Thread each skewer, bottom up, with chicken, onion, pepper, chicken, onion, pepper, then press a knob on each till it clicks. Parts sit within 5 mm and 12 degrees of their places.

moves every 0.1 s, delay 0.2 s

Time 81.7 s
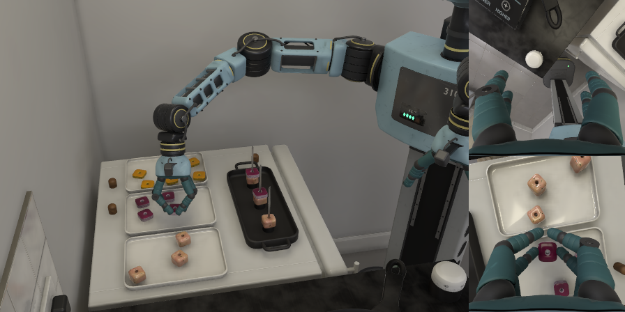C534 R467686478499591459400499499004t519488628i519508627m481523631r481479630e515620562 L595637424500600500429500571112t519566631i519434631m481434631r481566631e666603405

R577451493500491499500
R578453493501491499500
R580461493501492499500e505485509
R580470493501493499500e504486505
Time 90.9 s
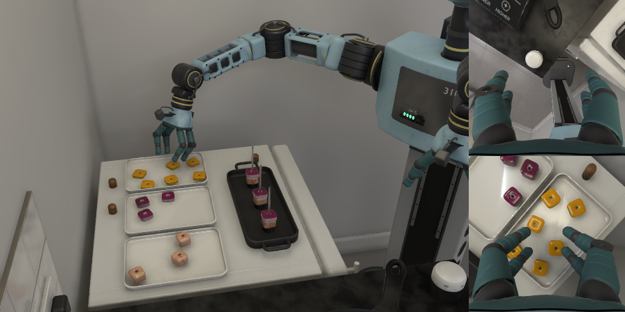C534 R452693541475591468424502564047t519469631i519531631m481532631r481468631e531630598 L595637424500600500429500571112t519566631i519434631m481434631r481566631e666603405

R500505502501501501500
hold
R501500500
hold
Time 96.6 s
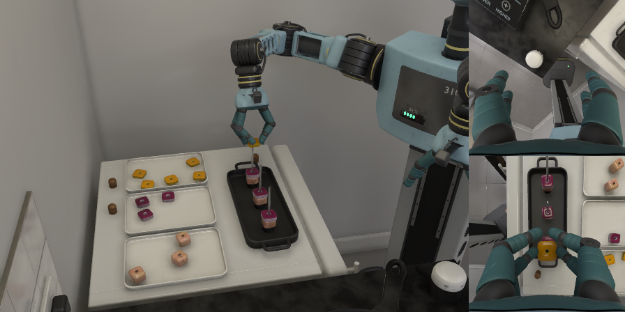C534 R512667517508591460402501482007t519486628i519510627m481522630r481478630e540633606 L595637424500600500429500571112t519566631i519434631m481434631r481566631e666603405

R501510501
R501509501
R502507501
hold
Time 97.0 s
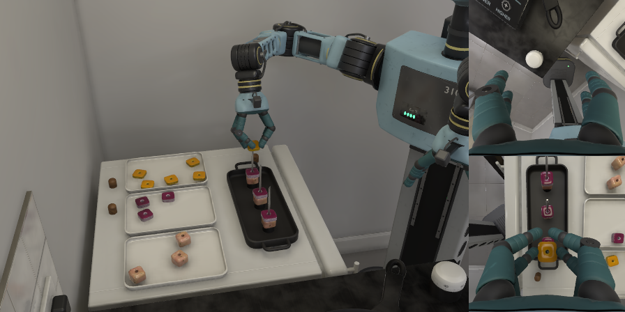C534 R512670517508591460402501482007t519486628i519510627m481523630r481479630e540633607 L595637424500600500429500571112t519566631i519434631m481434631r481566631e666603405

hold
hold
hold
R502500500t500498501i500502501m500488497r500510498
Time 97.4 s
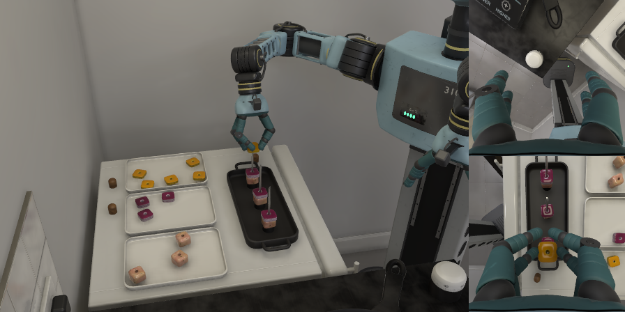C534 R512671517508591460402500482007t519486628i519510627m481523630r481479630e541634607 L595637424500600500429500571112t519566631i519434631m481434631r481566631e666603405

R502498500t500493502i500509502m500495499r500503499
R501494500t500488503i500516504m500503501r500495501
R501490499t500488502i500516503m500504500r500493501
R501486499m500504500r500493501
R501484498r500496501
R501488499m500501500
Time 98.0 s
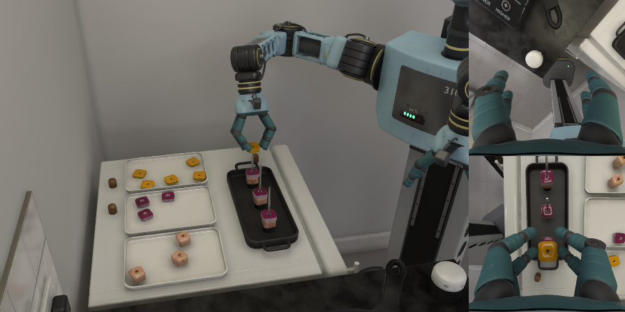C534 R512669517508591460402501482034t519474631i519524631m481526631r481474631e540633606 L595637424500600500429500571112t519566631i519434631m481434631r481566631e666603405

R501492499
hold
R501498500
hold
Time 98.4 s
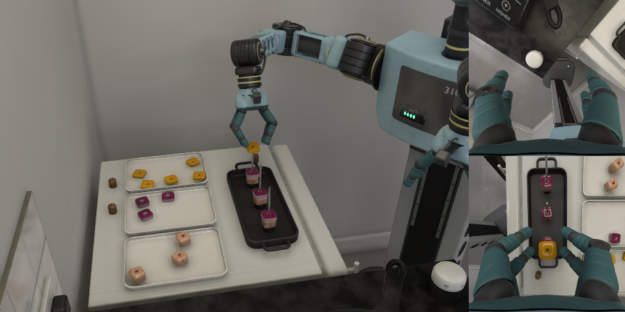C534 R512666516508591460402501482039t519472631i519527631m481528631r481471632e539633606 L595637424500600500429500571112t519566631i519434631m481434631r481566631e666603405

hold
R501501500t500511500i500489500m500488500r500513499
R501502500
R501504500t500512500i500488500m500488500r500513499
R501505500t500502499i500496499m500496499r500505499
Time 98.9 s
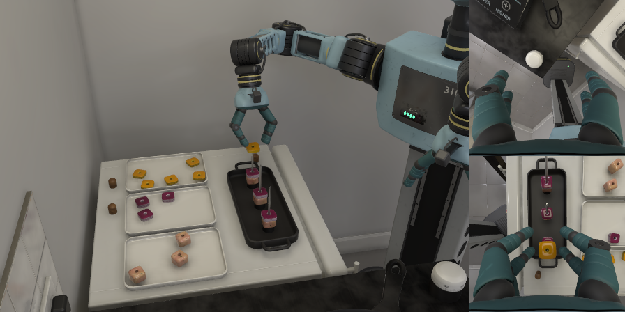C534 R512666516508591460402501482029t519478631i519523631m481523631r481477631e539633606 L595637424500600500429500571112t519566631i519434631m481434631r481566631e666603405

R501509501t500505498i500491497m500491497r500509497
R502514501t500501500i500499500m500498500r500501500
R502525501t500504500i500495499m500495499r500505499e504505503
R502535500t500506498i500492497m500492497r500507497e504507503
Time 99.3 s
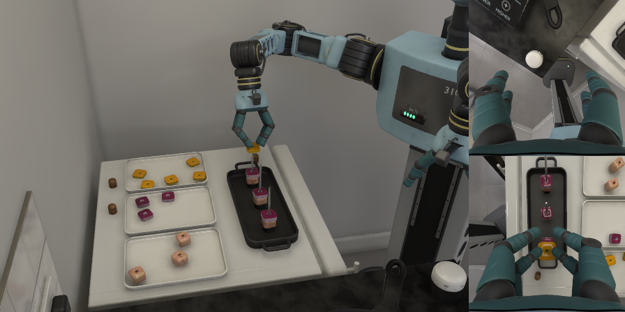C534 R512668516508591460402501482012t519485630i519513630m481513630r481487630e540633606 L595637424500600500429500571112t519566631i519434631m481434631r481566631e666603405

R501544501t500507497i500490496m500490496r500509496e504506503
R501547501t500506498i500492497m500492497r500507498
R501543503
R501537504t500499501i500501501m500499501r500500501
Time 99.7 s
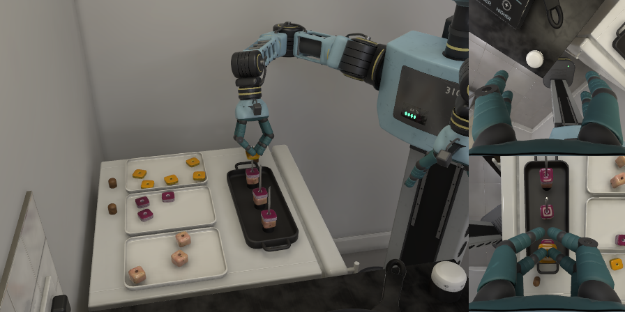C534 R512677515507591460402500482000t519492628i519506627m481507627r481494627e540634606 L595637423500600500429500571112t519566631i519434631m481434631r481566631e666603405

R500527504t500494503i500508504m500508505r500490505
Rm500509505r500488505
Rm500511506r500485507
R500508504m500514506r500484506
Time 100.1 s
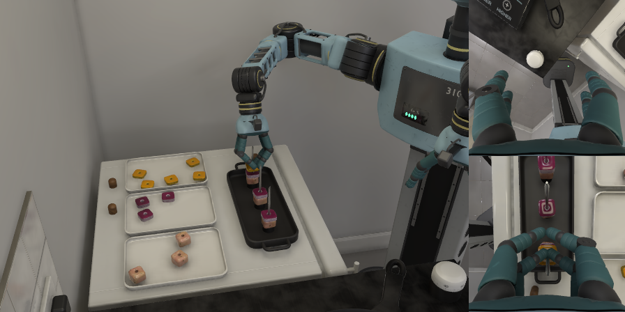C534 R512685515507591460402500482004t519489630i519509629m481506627r481495627e541634607 L595637423500600500429500571112t519566631i519434631m481434631r481566631e666603405

R500506504m500514506r500484506
Rm500513505
Rt500494500i500506500m500518504r500481504
R500501501t500482500i500518500m500533502r500468501
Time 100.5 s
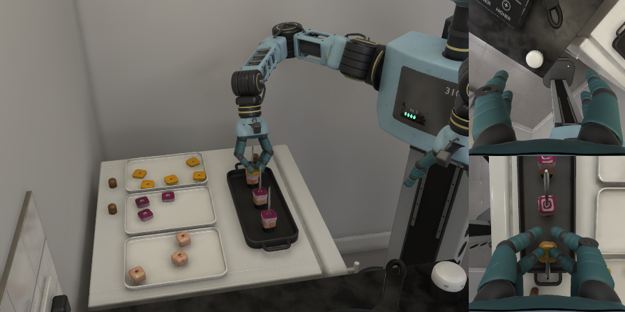C534 R512686516507591460402500482011t519487631i519513631m481511630r481488630e541634607 L595637424500600500429500571112t519566631i519434631m481434631r481566631e666603405

R500496501i500517500m500536501r500468500
R499485500499501500500m500534499r500491498
R500469500499503500500m500504499r500505499
R500449501500509500500m500490499r500509499
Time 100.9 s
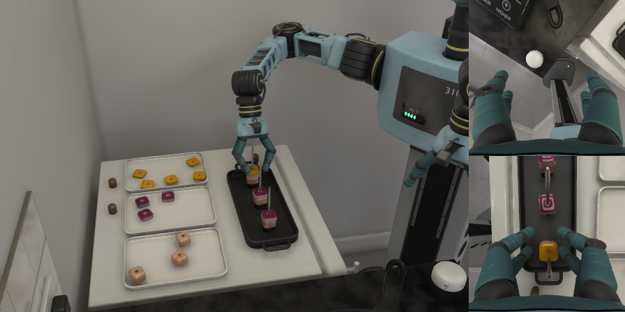C534 R512686516508591460402501483041t519471631i519528631m481539633r481460632e541634607 L595637424500600500429500571112t519566631i519434631m481434631r481566631e666603405

R498434502500516500500m500487500
R488428508500524500500m500491500e495499495
R475433515500529500500
R459462526500533500500
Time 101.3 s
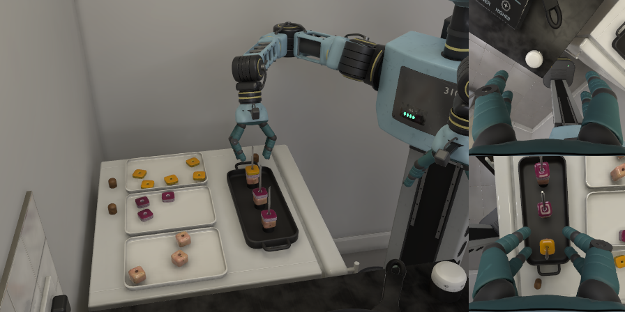C534 R511671516503591459400501493046t519469631i519531631m481535631r481467631e541634607 L595637424500600500429500571112t519566631i519434631m481434631r481566631e666603405

R446495534500536500500
R440526539501538500500
R439544540501538500500e512507508
R440554540501538500500e509505506
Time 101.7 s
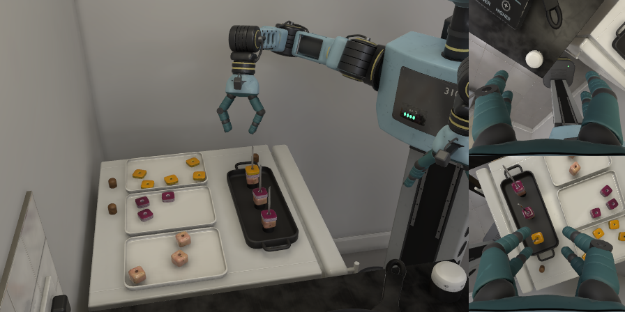C534 R498660524490591460404501527047t519469631i519531631m481532632r481468631e542634608 L595637424500600500429500571112t519566631i519434631m481434631r481566631e666603405

R442558540501537501500e505503503
R445560539501534501500
R449559537501530501500
R459554530501524502500
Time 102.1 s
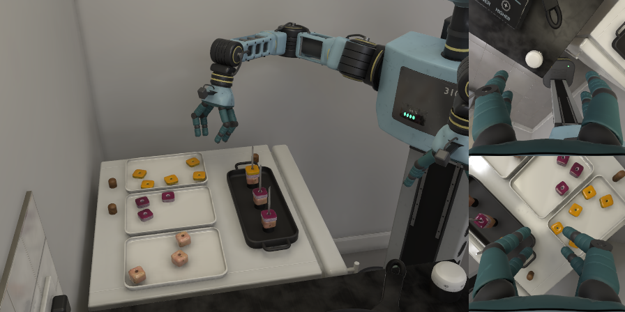C534 R479676536476592467422502562047t519469631i519531631m481532632r481468631e544635609 L595637424500600500429500571112t519566631i519434631m481434631r481566631e666603405

R471546522501518502500
R484534514
R493523507
hold
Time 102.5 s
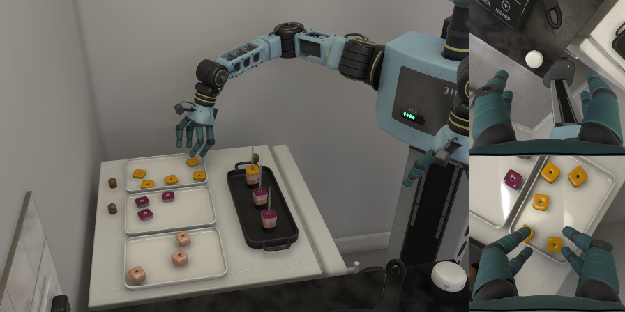C534 R466692545469592475440502580047t519469631i519531631m481532632r481468631e542634608 L595637424500600500429500571112t519566631i519434631m481434631r481566631e666603405

hold
hold
hold
hold
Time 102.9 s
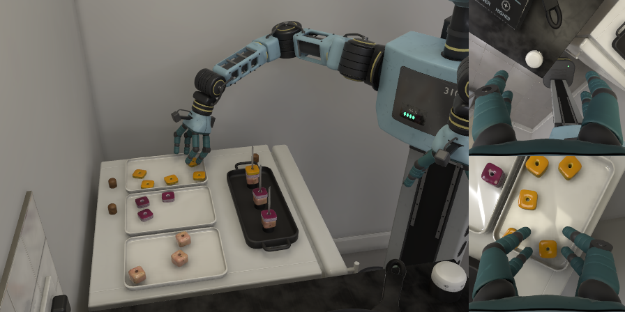C534 R465697547467591476442501582047t519469631i519531631m481532632r481468631e542634607 L595637424500600500429500571112t519566631i519434631m481434631r481566631e666603405

R501504501e498503498
R501509502500501501500e498503498
R501511502e498503498
R501510501
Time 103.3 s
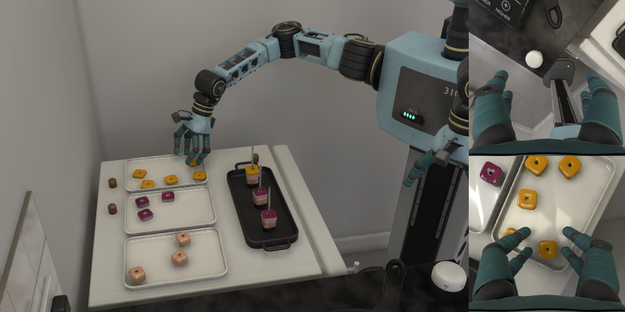C534 R465698547467591476442500582047t519469631i519531631m481532632r481468631e542634607 L595637424500600500429500571112t519566631i519434631m481434631r481566631e666603405

R501506501
hold
Rm500500499
hold
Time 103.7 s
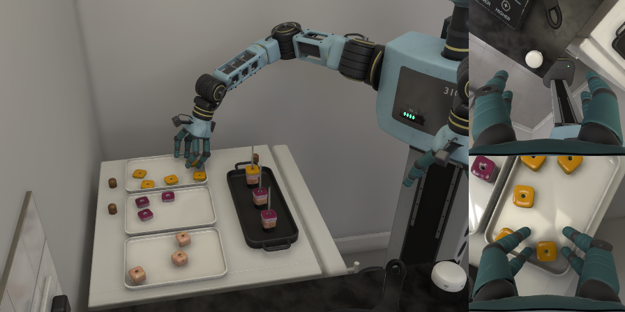C534 R465701547466591477443500582047t519469631i519531631m481532632r481468631e542635607 L595637424500600500429500571112t519566631i519434631m481434631r481566631e666603405

hold
R501500500
Rt500506500i500494500m500494500r500506500
R501501500t500512500i500488500m500488500r500512500
R501502500t500512500i500488500
R501503500t500505500i500494500m500489500r500512500
Rt500505500i500494500m500501500r500499500
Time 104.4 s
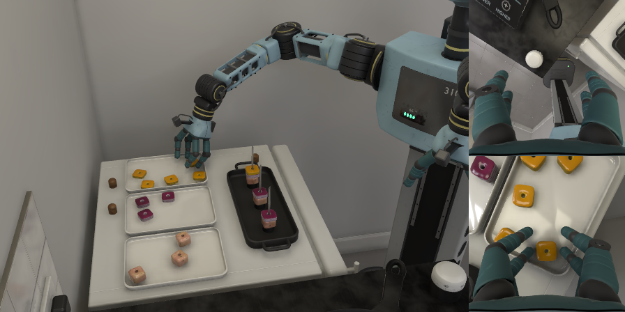C534 R465701547466591477443500582031t519477631i519524631m481525631r481474631e541635607 L595637424500600500429500571112t519566631i519434631m481434631r481566631e666603405

Rt500503499i500496499m500495499r500505499
Rt500506498i500491497m500490497r500510497
Rt500507496i500487494m500484495r500516495
Rt500506497i500489495
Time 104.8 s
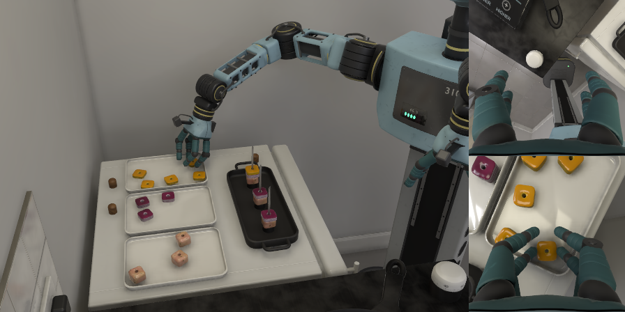C534 R465701547466591477443500582018t519483631i519517631m481524631r481476631e541634607 L595637424500600500429500571112t519566631i519434631m481434631r481566631e666603405

R501501501i500494498
R502494500t500501500m500486496
R504483497500501500500
R512469488500503500500
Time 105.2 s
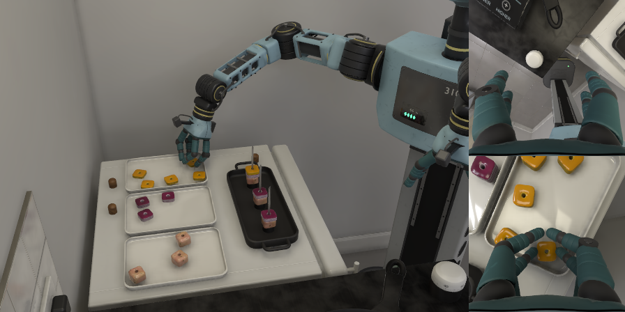C534 R465701547467591477443500582001t519489627i519506626m481522630r481477630e541635607 L595637424500600500429500571112t519566631i519434631m481434631r481566631e666603405

R523457477500506500500
R534453466501509500500
R541453458501511500500e493498495
R545455453500512500500
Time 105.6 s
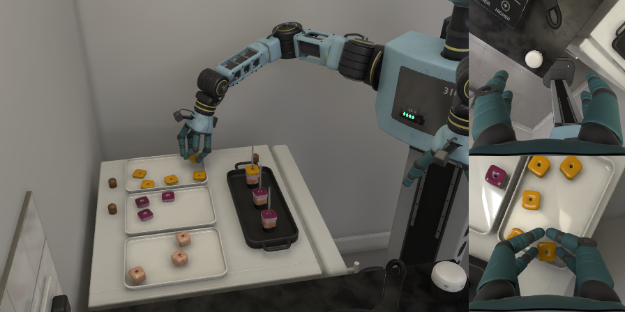C534 R469692543466591478446500584000t519489628i519506627m481522630r481478630e542634608 L595637424500600500429500571112t519566631i519434631m481434631r481566631e666603405

R547456452500513500500
R548456452500514500500
R549456451500514500500
R550459450500514500500
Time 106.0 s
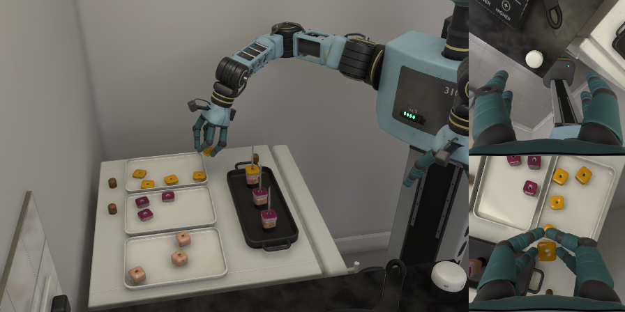C534 R482678529463591483457500590000t519489628i519506627m481522630r481478630e538632604 L595637424500600500429500571112t519566631i519434631m481434631r481566631e666603405

R551462449500514500500
R552471449500513500500
R551480449500511500500e467468443
R545491455500508500500e474472447
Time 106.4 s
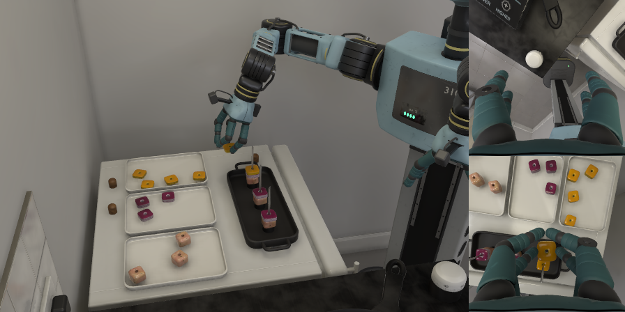C534 R496666513461591489472500596000t519489628i519506627m481522630r481478630e527624593 L595637424500600500429500571112t519566631i519434631m481434631r481566631e666603405

R537501464500506499500e482476454
R524507478e489488471
R513509489e495494484
R506507496
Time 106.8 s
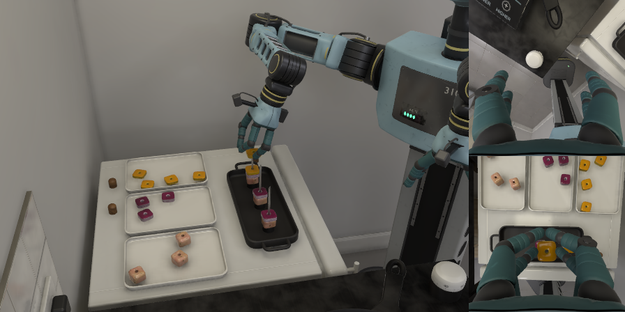C534 R509663499460591493481499598000t519489628i519506627m481522630r481478630e519616578 L595637424500600500429500571112t519566631i519434631m481434631r481566631e666603405

hold
R501501500
hold
hold
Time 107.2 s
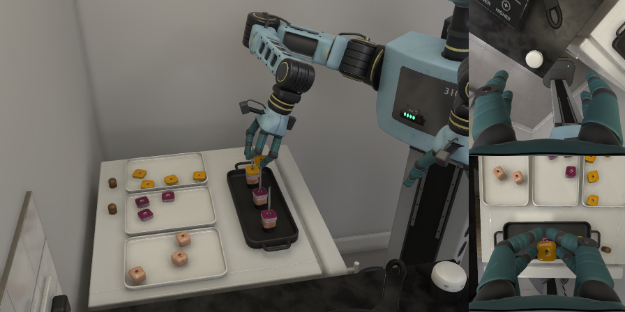C534 R511665497460592493482500598000t519489628i519506627m481522630r481478630e519616576 L595637424500600500429500571112t519566631i519434631m481434631r481566631e666603405

hold
hold
R501500501
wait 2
R501500501
R501501501499502501500
R501503502499504501500
R501506502
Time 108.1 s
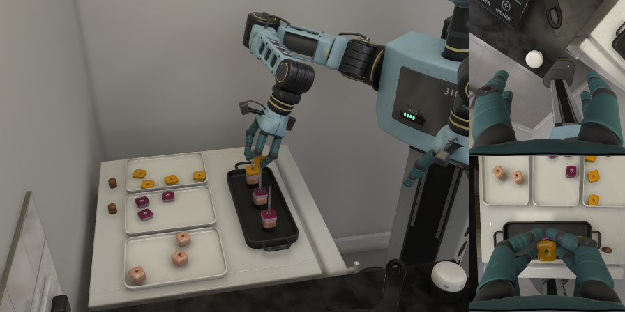C534 R511666498460591493482500598000t519489628i519506627m481522630r481478630e519616577 L595637424500600500429500571112t519566631i519434631m481434631r481566631e666603405

R501509501
R501511501
R501511501
R501510501
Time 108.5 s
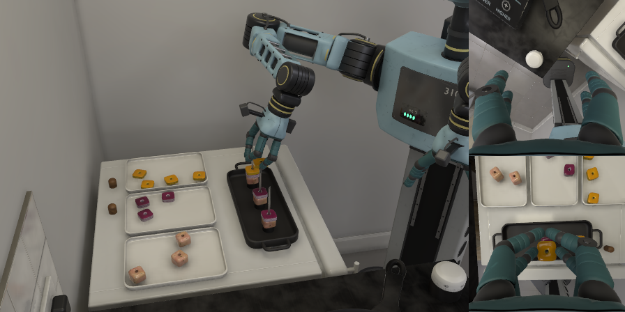C534 R511668498459591494485500599000t519489628i519506627m481522630r481478630e519617576 L595637424500600500429500571112t519566631i519434631m481434631r481566631e666603405

R502510500
R501508500
hold
hold
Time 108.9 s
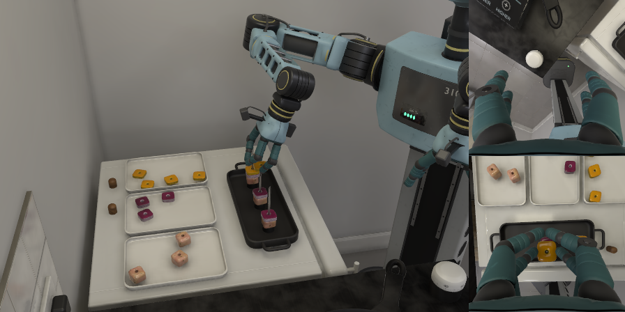C534 R511671498459591494485500599000t519489628i519506627m481522630r481478630e519618576 L595637424500600500429500571112t519566631i519434631m481434631r481566631e666603405

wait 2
R501500500t500498500i500502500m500488496r500512496
R501498500t500492502i500510503m500495499r500505499
R501494501t500486503i500519504m500503500r500497500
R500491501t500485503i500520504m500505501r500494501
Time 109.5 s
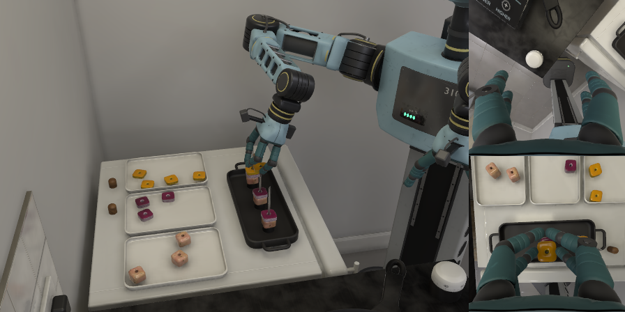C534 R511671498459591494485500599003t519488628i519507627m481522630r481478630e519618576 L595637424500600500429500571112t519566631i519434631m481434631r481566631e666603405

R500488501i500514502m500505501r500494501
R500487501
R500489501m500502500r500498500
hold
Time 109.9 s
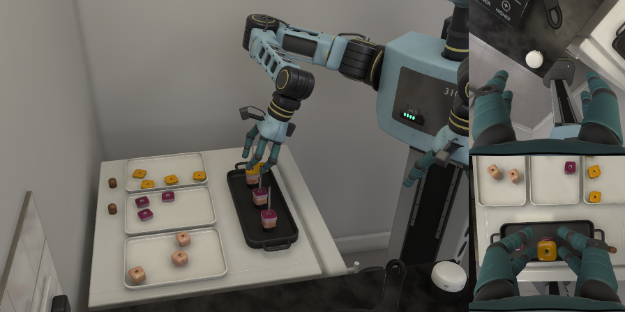C534 R511669498460591494485500599038t519473631i519526631m481527631r481473631e519617577 L595637424500600500429500571112t519566631i519434631m481434631r481566631e666603405

hold
hold
hold
R501501500t500512500i500488500m500488500r500512500
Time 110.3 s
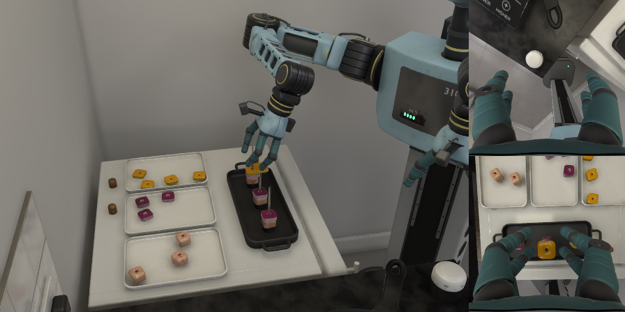C534 R511666498459591494485500599040t519472631i519528631m481528631r481471631e519617577 L595637424500600500429500571112t519566631i519434631m481434631r481566631e666603405

R501502500
R501504500t500512500i500488500m500487500r500512500
R501505501t500504499i500495499m500495499r500505499
R501509501t500507498i500491497m500490497r500509497
R501514501t500502499i500498499m500497499r500502499
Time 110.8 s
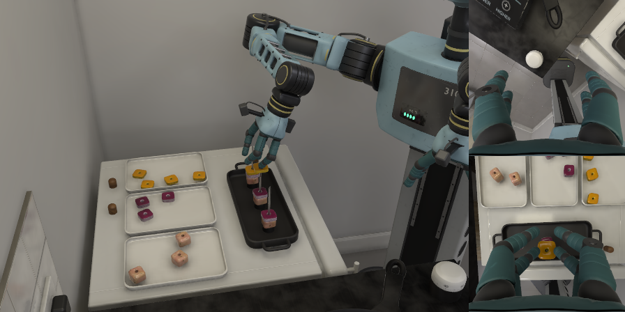C534 R511667498459591494485500599016t519485631i519516631m481516631r481483631e519617577 L595637424500600500429500571112t519566631i519434631m481434631r481566631e666603405

R501524501t500504499i500494498m500494498r500506498
R501534501t500506498i500492497m500492497r500508497
R501542500i500490497m500491497r500509497
R501544501t500496502i500504503m500505503r500496503
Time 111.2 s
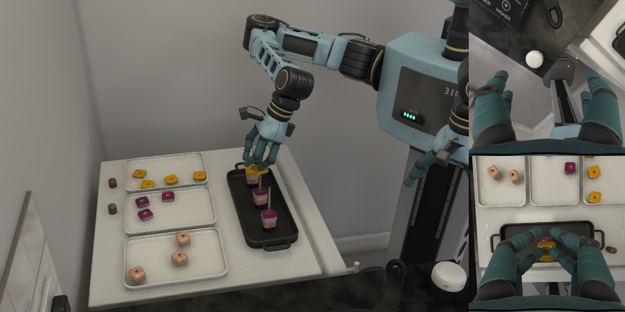C534 R511672498459591494485500599006t519489630i519511629m481510629r481489629e519619576 L595637424500600500429500571112t519566631i519434631m481434631r481566631e666603405

R502540501m500507503r500494504
R502533501i500507503m500508504r500493505e498506495
R502522501m500508503r500493504
Rm500507503r500494503
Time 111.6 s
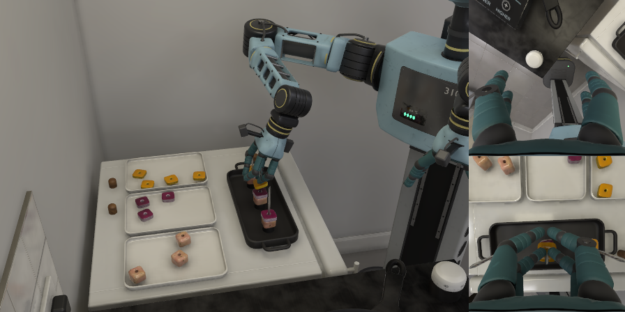C534 R510684498459591494485500599008t519487631i519511631m481510630r481490630e518622575 L595637424500600500429500571112t519566631i519434631m481434631r481566631e666603405

Rr500494502
Rm500506502r500493502
hold
Rm500507503r500492503
